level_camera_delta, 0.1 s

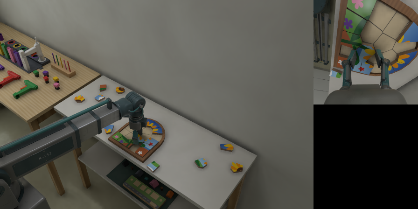R -112 1081 989, 0 100 0, 24 0 97, 52. Base. Camera 1116, -1 66 75, 100 2 0

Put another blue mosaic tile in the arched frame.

R500505500500500500496
